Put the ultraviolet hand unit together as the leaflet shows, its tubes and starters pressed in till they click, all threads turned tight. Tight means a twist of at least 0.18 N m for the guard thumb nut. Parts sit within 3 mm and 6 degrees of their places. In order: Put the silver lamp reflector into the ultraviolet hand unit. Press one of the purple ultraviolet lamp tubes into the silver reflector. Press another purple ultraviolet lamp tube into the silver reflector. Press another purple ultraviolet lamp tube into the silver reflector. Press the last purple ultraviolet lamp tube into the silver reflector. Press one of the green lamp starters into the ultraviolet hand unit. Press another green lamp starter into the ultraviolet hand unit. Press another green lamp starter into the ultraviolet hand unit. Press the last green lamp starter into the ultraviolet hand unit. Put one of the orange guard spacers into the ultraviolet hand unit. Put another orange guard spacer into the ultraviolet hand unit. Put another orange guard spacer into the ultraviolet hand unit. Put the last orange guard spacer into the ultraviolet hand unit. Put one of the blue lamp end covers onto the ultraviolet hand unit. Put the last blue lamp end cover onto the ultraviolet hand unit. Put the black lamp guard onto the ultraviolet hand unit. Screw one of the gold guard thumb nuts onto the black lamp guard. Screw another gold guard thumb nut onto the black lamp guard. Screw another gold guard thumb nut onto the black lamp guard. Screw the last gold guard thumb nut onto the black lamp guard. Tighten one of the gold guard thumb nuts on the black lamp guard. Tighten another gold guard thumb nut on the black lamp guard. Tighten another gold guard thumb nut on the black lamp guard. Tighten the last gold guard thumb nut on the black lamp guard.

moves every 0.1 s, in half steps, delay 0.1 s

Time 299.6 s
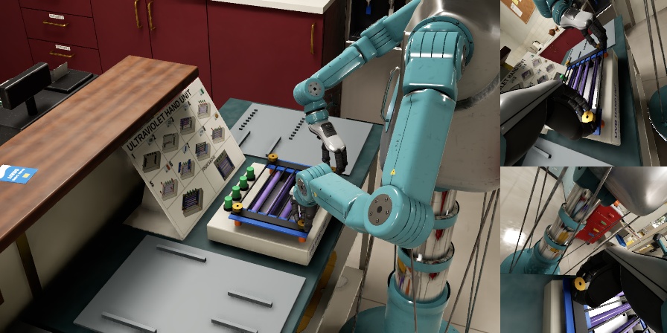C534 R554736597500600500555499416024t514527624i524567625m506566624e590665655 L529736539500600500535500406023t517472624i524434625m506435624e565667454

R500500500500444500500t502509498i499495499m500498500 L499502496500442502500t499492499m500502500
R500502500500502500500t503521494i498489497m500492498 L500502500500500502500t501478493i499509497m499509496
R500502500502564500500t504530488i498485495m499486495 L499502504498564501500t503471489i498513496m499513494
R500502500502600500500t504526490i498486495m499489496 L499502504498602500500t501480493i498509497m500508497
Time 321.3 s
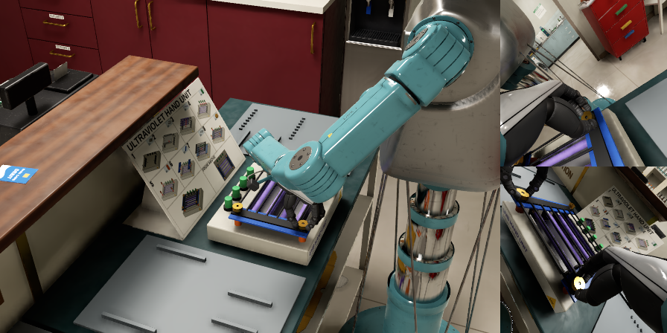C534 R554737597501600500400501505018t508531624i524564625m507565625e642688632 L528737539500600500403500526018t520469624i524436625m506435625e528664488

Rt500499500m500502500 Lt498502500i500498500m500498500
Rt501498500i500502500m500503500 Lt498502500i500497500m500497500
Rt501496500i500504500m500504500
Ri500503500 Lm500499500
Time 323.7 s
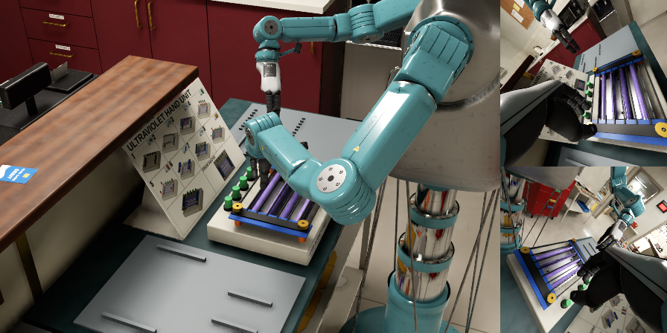C534 R513701614500600499497499400030t515524624i523569625m507569625e579655654 L502710550500600499529500404030t515475624i523431625m506430625e538657462

L460472519500402500500
L459474519500402500500
L459474519500402500500
L463476516500410500500
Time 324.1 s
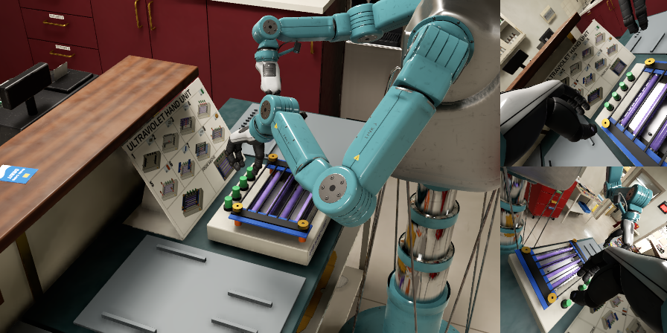C534 R513701614501600500497500400030t515524624i523569625m507569625e579654654 L494704554500600500583500445030t515475624i523431625m506430625e540666471

L470480513500424500500
L482490508498454500500
L493496503498482500500
hold
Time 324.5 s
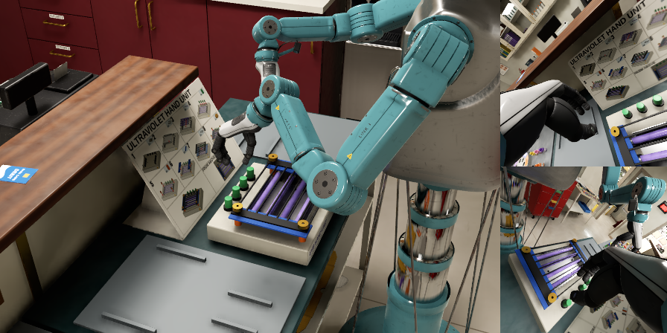C534 R513701614500600500497500400030t515524624i523569625m507569625e579654654 L489701557500600501599500486030t515475624i523431625m506430625e539673487

L502500500
hold
hold
hold
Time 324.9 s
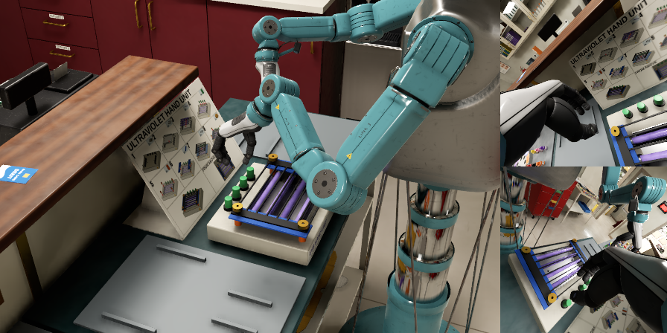C534 R513701614500600500497500400030t515524624i523569625m507569625e579655654 L489701557500600500599500486030t515475624i523431625m506430625e539674487

R500500502
hold
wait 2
R500504500 L500504500
R500514500e501524494 L500514500e507522506
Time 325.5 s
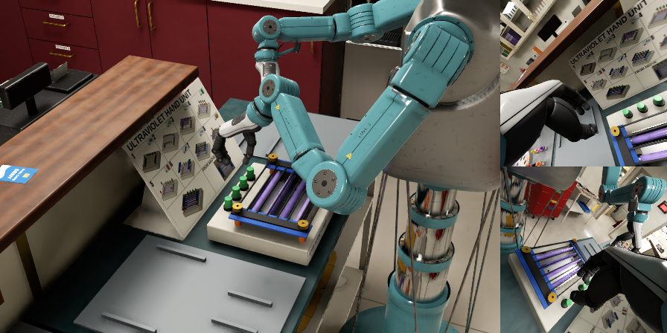C534 R513701615500600500497500400030t515524624i523569625m507569625e579654654 L489701557500600500599500486030t515475624i523431625m506430625e539674488

R500530500e500548490 L500530500e515548514
R500546498e500562492 L500546500e521564517
R500554500e500560492 L500554500e523566518
R500554500e501558494 L500554500e519562515
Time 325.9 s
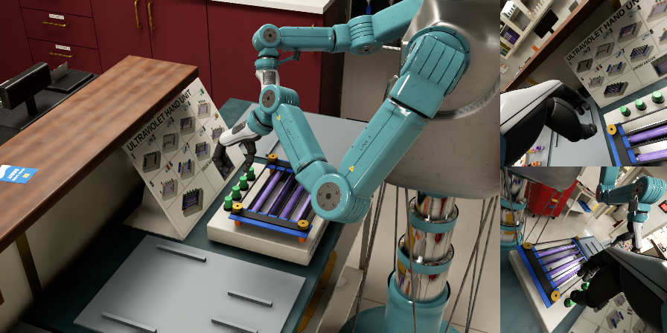C534 R513709614501600499497499400030t515524624i523569625m507569625e579662652 L489708557500600500599500486030t515475624i523431625m506430625e542682490

R500546500e499554498 L500546500e513556513
R500542500e498552500 L500542500e511554513
R500540500e498550501 L500540500e509554512
R500542500e498552501 L500542500e509554512
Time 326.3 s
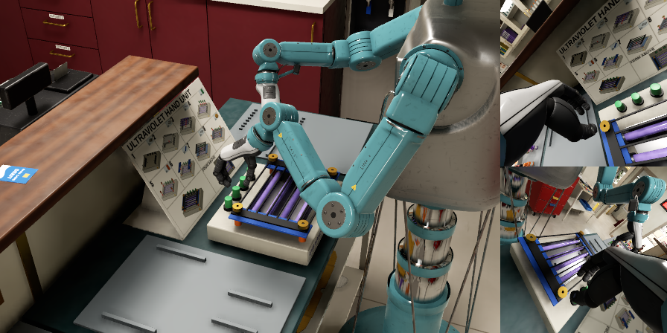C534 R513719615501600500497500400030t515524624i523569625m507569625e579674652 L489718557500600500599500486030t515475624i523431625m506430625e545694492

R500542500e498552501 L500544500e513556515
R500538500e498552501 L500538500e514556518
R500526500e497548503 L500526500e509554523
R500512500e497530503 Le509536521
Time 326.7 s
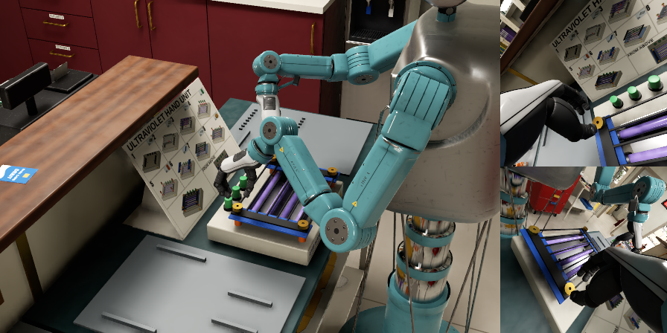C534 R513727614501600500497500400030t515524624i523569625m507569625e579685652 L489726557500600500599500486030t515475624i523431625m506430625e548706495

hold
hold
hold
hold
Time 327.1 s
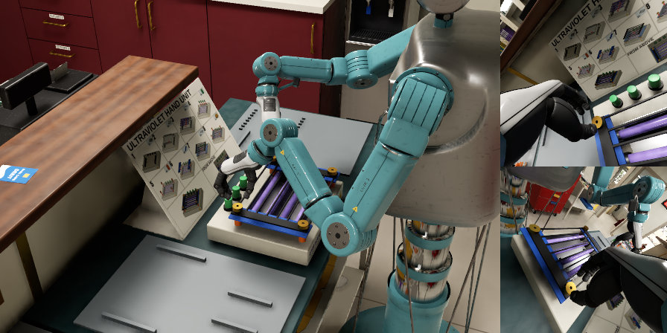C534 R513727615500600500497500400030t515524624i523569625m507569625e578689652 L489727557500600500599500486030t515475624i523431625m506430625e549710498

hold
R502522499 L502522500
R502540499502500500500t500501500 L502542500500498500500t500499500i500501500m500501500
R502546499t500505499i500498499m500498499 L502546500t500496500
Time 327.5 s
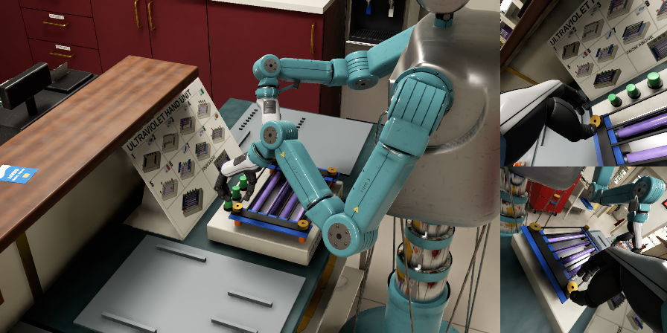C534 R514730614501600500497500400030t515524624i523569625m507569625e579689652 L489730557500600500599500486030t515475624i523431625m506430625e550711497

R500536498t500502500i500498500m500498500 L500536500t500499500
R500522498t500505500i500496500m500495500 L500522500500502500500t500496500i500504500m500504500
R500508500500510502500 L500508500500510500500
R500502500500552500500t500501500i501500500m500499500 L500502500500552500500i500504500m500504500
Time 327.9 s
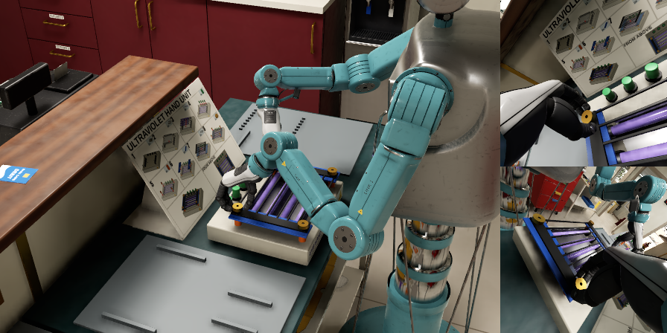C534 R514736614500600500497500400023t515528624i523566625m507566625e580691651 L489736557500600500599500486024t516472624i523433625m506433625e553712496

R500502500500596500500t501509497i500497499m499497498 L500500498500596500500t500494498m500502499
R502500500500618500500t502517495i499494498m499493497 L501500496500618500500t501482494i499507498m500507497
R502498499500622502500t502518494i499492498m499491496e582558482 L500500498500622500500t502474490i498513496m499511495
R501498496500622502500t503518494i498491498 L500500500500622498500t502478492
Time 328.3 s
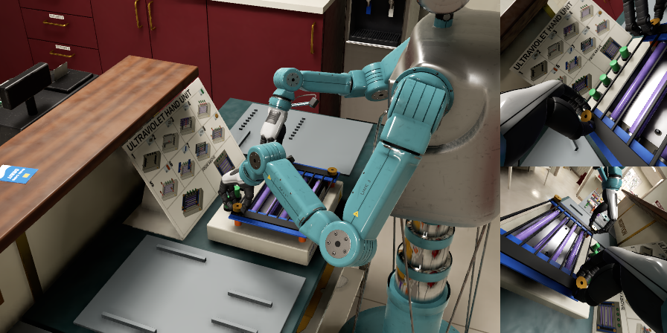C534 R514737614501600501435501424019t514531624i524565625m506565625e592699653 L489737556500600499569499428019t516469623i524434625m506435624e546705482

R501498496500622502500 L500498500500622498500e430444492
R499498498500622502500t504518494i498490497m500490497 L498498500502622499500t502479493m500510497
R500498498500624500500t504517495i499490497m500491497e499524426 L500498500502624499500t501481493i499512496m501509497
R500498498500624500500t503516495i499491497e468504451 L500498500500624498500t501483495i499511497m501507498
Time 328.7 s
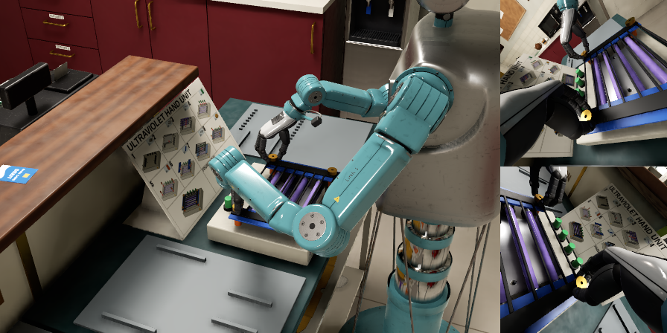C534 R514737614500600500400500501018t514532623i523565625m506564625e603710640 L489737556500600499489499401018t516468623i523435625m505436624e532693479

R499498498502616500500t502511497i499493498m500494498e458496445 L500498502500616500500t501488497i499508498m500505498
R500498498502574500500t501504499i499498499m500498499 L502498500500572500500t500496499i499502499m500502499
R500498498502518500500t500500499i500501500m500501500 L502498500500518500500t500499500i499499500m499500500
R500498500502454500500t500499500i500502500m500502500 L502500500500454500500t500500499i500498500m500499500
